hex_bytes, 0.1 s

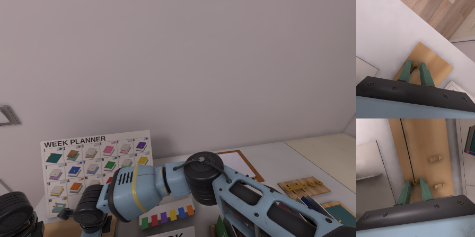R -275 573 186, -23 97 -5, -19 0 98, 24. L -467 573 150, -19 97 -13, -55 0 83, 23. Base. Camera 595, 0 49 87, 100 0 0

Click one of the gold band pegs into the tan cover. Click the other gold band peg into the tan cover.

8098057EC800800800C7A8087FE7DF800800800C95800800800
